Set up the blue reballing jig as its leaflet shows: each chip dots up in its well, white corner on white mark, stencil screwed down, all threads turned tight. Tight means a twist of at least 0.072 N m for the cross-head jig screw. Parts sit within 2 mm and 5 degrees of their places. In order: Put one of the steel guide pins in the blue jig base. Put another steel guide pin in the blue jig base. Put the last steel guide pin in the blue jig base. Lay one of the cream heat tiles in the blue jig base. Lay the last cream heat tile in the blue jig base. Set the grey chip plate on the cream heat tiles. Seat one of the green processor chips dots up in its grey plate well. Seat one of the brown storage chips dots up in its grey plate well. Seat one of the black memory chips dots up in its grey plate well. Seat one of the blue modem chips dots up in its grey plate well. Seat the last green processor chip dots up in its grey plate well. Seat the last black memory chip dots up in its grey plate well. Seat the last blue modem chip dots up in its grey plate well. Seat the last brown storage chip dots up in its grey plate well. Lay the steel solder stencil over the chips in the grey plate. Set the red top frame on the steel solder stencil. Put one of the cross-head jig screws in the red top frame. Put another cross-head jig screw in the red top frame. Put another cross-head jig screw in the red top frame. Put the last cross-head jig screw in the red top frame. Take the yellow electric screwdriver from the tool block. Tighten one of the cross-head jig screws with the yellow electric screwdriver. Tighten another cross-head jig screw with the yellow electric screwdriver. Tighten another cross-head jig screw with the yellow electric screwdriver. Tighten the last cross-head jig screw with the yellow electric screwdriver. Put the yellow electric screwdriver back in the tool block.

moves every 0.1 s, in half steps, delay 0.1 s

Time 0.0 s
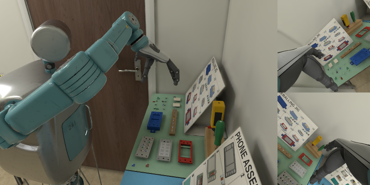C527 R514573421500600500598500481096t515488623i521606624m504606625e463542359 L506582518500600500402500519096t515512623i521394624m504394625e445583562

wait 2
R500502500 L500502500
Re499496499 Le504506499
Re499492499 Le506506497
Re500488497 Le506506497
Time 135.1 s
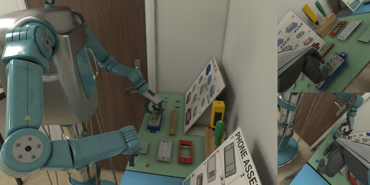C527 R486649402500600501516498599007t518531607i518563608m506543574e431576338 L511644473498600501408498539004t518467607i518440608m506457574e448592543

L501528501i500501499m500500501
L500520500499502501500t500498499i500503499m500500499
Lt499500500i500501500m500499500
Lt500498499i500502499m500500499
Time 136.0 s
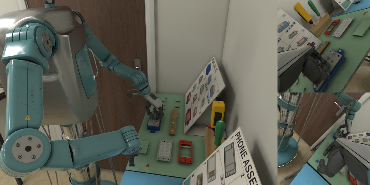C527 R486649402500600502516498599007t518531607i518563608m506543574e431576338 L512649474495600502412495547002t518466606i519440608m506457574e450591543

L499510499
L497508500
L494504500
L493504501
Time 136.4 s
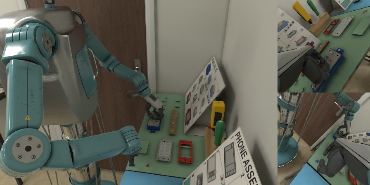C527 R486649402500600502516498599007t518531607i518563608m506543574e431576338 L512650474496600502412495547002t518466606i519440608m506457574e450592543

L492504503i499500500
L492504503
L492502503
L493502501
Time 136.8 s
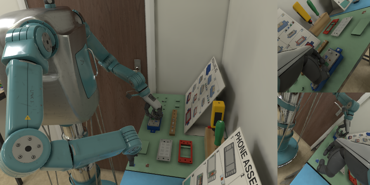C527 R486649402500600502516498599007t518531607i518563608m506543574e431576338 L510650474496600502412495547002t518466607i518440608m506457574e449592543

hold
L499494501
L500480500499500499500
L504466499499500496500
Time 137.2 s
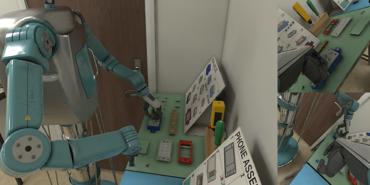C527 R486650402500600502516498599007t518531607i518563608m506543574e431577338 L510649474496600502412495547002t518466607i518440608m506457574e448592544

L504460499497500492500
L504466499497500492500
L503484500
hold
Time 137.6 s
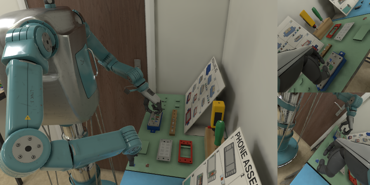C527 R486649402500600502516498599007t518531607i518563608m506543574e431576338 L510642474501600500412501547002t518466607i518440608m506457574e448591546

hold
hold
L507500518500492500500t500503500i500497500
L513500541500480500500t500506500i500494500
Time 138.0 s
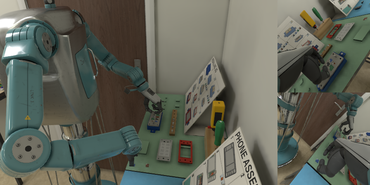C527 R486649402500600502516498599007t518531607i518563608m506543574e431576338 L511642474501600500412501547002t518466607i518440608m506457574e448591546

L520502571500468500500t500506500
L529504593499458499500
L532502604499454499500i499499500e479490533
L532504607500452500500e485490530
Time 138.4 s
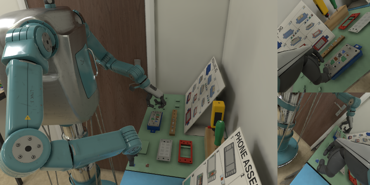C527 R486649402500600502516498599007t518531607i518563608m506543574e431576338 L516643490501600499403501523011t518472606i518434608m506457574e444591550

L535502607500452500500
L535504607501452499500
L533502606501452499500
L532504604501452499500
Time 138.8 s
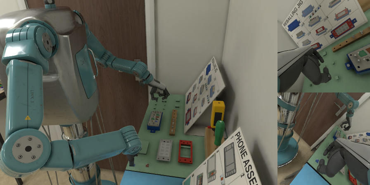C527 R486649402500600502516498599007t518531607i518563608m506543574e431577338 L523643513501600499401501488012t518472607i517434608m506457574e441589556

L527510592501458499500
L522518572501468499500
L513528541500482500500
L506534514500492500500e506502491
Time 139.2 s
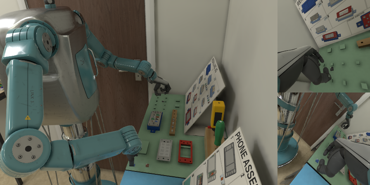C527 R486649402500600501516498599007t518531607i518563608m506543574e431577338 L529646530502600500408502461012t518472607i517434608m506457574e441589556

L501524501
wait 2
L499500499
hold
L499510499
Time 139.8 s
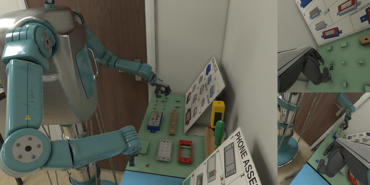C527 R486649402500600501516498599007t518531607i518563608m506543574e431576338 L529650531502600500409502460012t518472607i517434608m506457574e442589555

L499526499500502500500
L499536499
L500536500
L500526500
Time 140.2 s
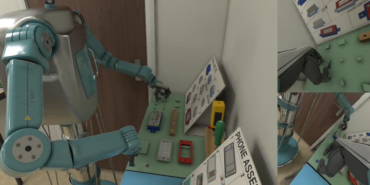C527 R486649402500600501516498599007t518531607i518563608m506543574e431576338 L529654531502600500408502460012t518472607i517434608m506457574e441590553

L500512500
L499504499
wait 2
Lt500495500i501505500
hold
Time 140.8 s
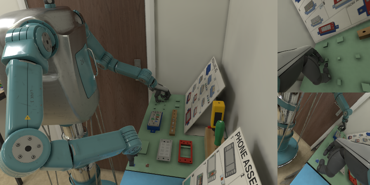C527 R486649402500600501516498599007t518531607i518563608m506543574e431576338 L529658531502600500408502460012t518472606i517434608m506457574e441591552

Li501505500
Li500505500
Lt500498500i500505500
Lt500498500i500505500
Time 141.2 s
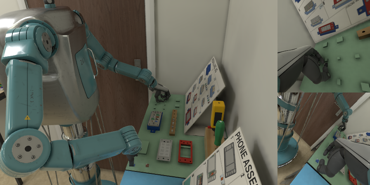C527 R486649402500600502516498599007t518531607i518563608m506543574e431576338 L529658530502600500408502460005t517468606i518440608m506457574e441591552

Lt500497500i500505500
Lt500501500i500501500
Lt500498499i500502499m500500499
Lt501497498i501503498m500500497
L499496501t501496498
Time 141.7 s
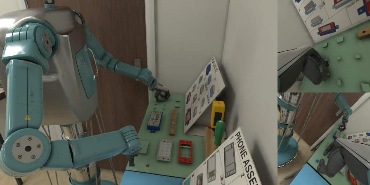C527 R486649402500600502516498599007t518531607i518563608m506543574e431576338 L529658531502600500408502460003t517467606i518443608m506457574e441591552

L499484501i501504498m500500497
L500468500m500500497
L500460500m500500497
L500468500
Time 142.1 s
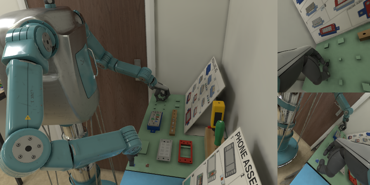C527 R486649402500600502516498599007t518531607i518563608m506543574e431576338 L529654531502600500408502460002t518466606i519443608m506457570e441590553

L500484500m500500497
Lt499498499m500500497
Lt499499499i500503499m500499498
Lm500499500
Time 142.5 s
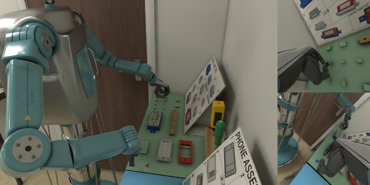C527 R486649402500600502516498599007t518531607i518563608m506543574e431576338 L529650531502600500408502460002t518466606i519443608m506456566e441590555

L500498500m500500501
L499484496500502500500m500500502
L496472487500504500500
L487472462500512500500
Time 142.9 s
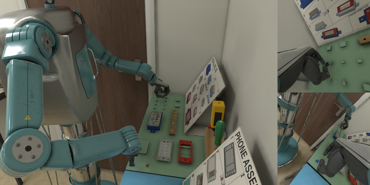C527 R486649402500600501516498599007t518531607i518563608m506543574e431576338 L529649530502600500408502461002t518466606i518443608m506456567e441589555

L480482435500522500500
L473492414500530500500e499506493
L470498405500532500500e501508487
L468498404500532500500e503510483
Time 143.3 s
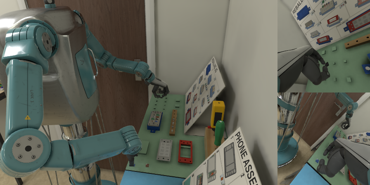C527 R486649402500600502516498599007t518531607i518563608m506543574e431577338 L525645518502600500403502474002t518466606i518443608m506456568e440590555

L467500403500532500500
L468500401500534500500
L470500405500532500500
L474504421500526500500
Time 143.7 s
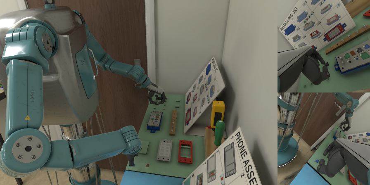C527 R486649402500600501516498599007t518531607i518563608m506543574e431577338 L518644498502600500400502498002t518466606i518443608m506456568e441593550

L480514441499520501500
L489524469499512501500
L497528489
L500522500
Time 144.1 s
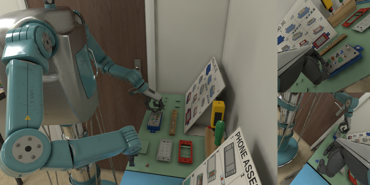C527 R486649402500600501516498599007t518531607i518563608m506543574e431577338 L513647485502600500401502513002t518466606i518443608m506456568e441595545

hold
hold
hold
hold
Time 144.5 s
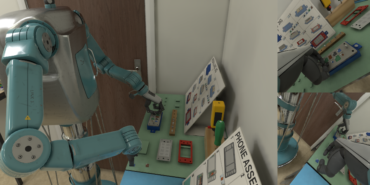C527 R486649402500600501516498599007t518531607i518563608m506543574e431577338 L513650485502600499401502514002t518466606i518443608m506456568e441595544

L499502501
L497504500
L500504500
L500504500
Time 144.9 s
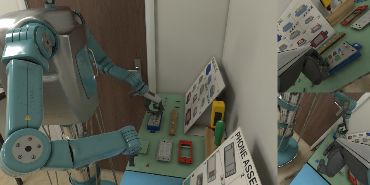C527 R486649402500600502516498599007t518531607i518563608m506543574e431577338 L513650485502600499401502513002t518466606i518443608m506456568e441595545

hold
hold
L500500500
L500498500
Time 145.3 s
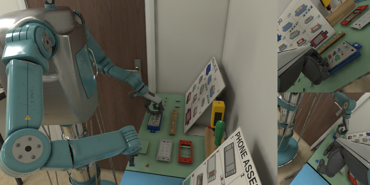C527 R486649402500600502516498599007t518531607i518563608m506543574e431577338 L513650485502600499401502513002t518466606i518443608m506456568e441595544

hold
hold
L500500500
L500502500
hold
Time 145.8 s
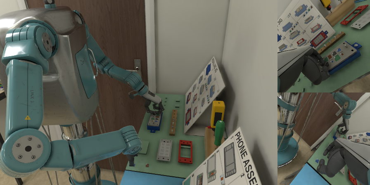C527 R486649402500600502516498599007t518531607i518563608m506543574e431577338 L513650485502600499401502513002t518466606i518443608m506456568e441595544

L500502500
hold
hold
Lt500499500i500502499
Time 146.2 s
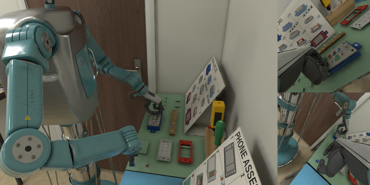C527 R486649402500600502516498599007t518531607i518563608m506543574e431577338 L513650485502600499401502513002t518466606i518443608m506456568e441595544

Lt500499500i500500501
Lt500501500i500499500
Lt500502500i500498500
Lt500503500i500497500
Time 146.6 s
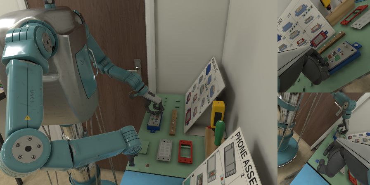C527 R486649402500600501516498599007t518531607i518563608m506543574e431577338 L513650485502600499401502513003t518467606i518442608m506456568e441595544

Lt500504500i499496500
Lt500503501i499495501
Lt500502500i499496500
L500494500
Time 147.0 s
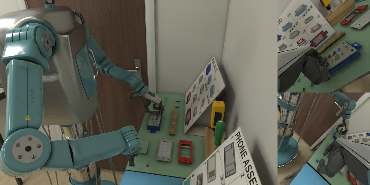C527 R486649402500600502516498599007t518531607i518563608m506543574e431577338 L513650485502600499401502513009t518471607i518438608m506456568e441595544

L500480500e509494508
L500468500t500499500
L500460500t500498500m500500501
L500468500m500501504
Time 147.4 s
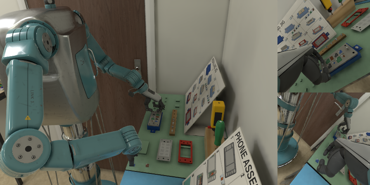C527 R486649402500600502516498599007t518531607i518563608m506543574e431577338 L513646485502600499401502513010t518471606i518436608m506456568e442594546

L500484500m500501505
Lm500500504
hold
Lm500500502
hold
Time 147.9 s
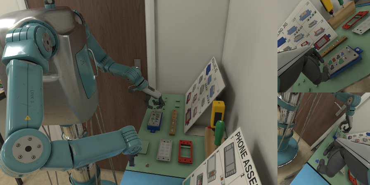C527 R486649402500600501516498599007t518531607i518563608m506543574e431577338 L513643485502600499401502513008t518469606i518436608m506456573e442594546

L501500499e484512485
Le467524468
Le457530458
Le456530454
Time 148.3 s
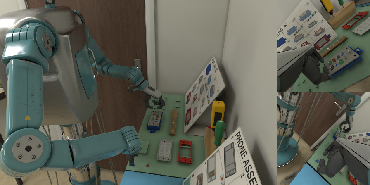C527 R486649402500600501516498599007t518531607i518563608m506543574e431576338 L513642485502600499401502514008t518469606i518436608m506457574e439596543

Le457526449
Le470516462
hold
hold
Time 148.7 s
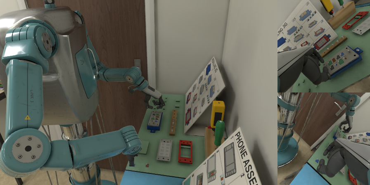C527 R486649402500600502516498599007t518531607i518563608m506543574e431576338 L513643485502600499401502514008t518469606i518436608m506457574e431601534

R501500501 L500488500
L501476504500502500500
L510478518500512500500
L521490535501522501500
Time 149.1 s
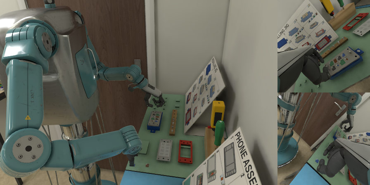C527 R486649402500600502516498599007t518531607i518563608m506543574e431577338 L513640485502600499401502515008t518469606i518436608m506457574e431601534

R500500503 L537498556501534501500
L547500572501544501500
L551498579500548500500
L549498576499546501500
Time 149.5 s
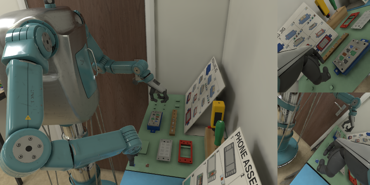C527 R486649402500600501516498599007t518531607i518563608m506543574e431577338 L522639498501600500409501541008t518469606i518436608m506457574e438595547

L539498561499536501500
L524498541500526500500
L511500520
L504500507500504500500
